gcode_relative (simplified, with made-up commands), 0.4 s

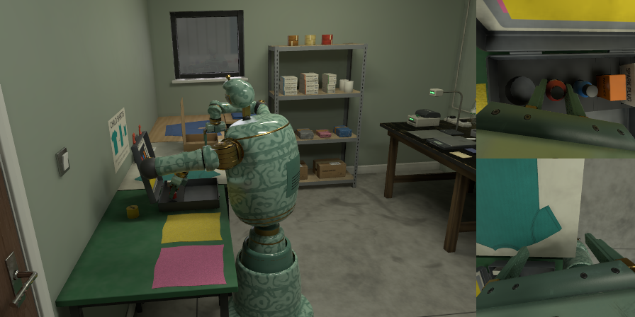R 450 -309 209, 9 -10 -99, -71 -71 0, 110. L 470 116 44, 39 11 -91, 29 -96 1, 34. Base. Camera -605 1485 803, 43 -85 -32, -90 -44 -3

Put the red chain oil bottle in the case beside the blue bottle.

T2 G91 G1 X0.3 Y-0.3 Z-0.3 A0.0 B0.0 C0.0 S49.4
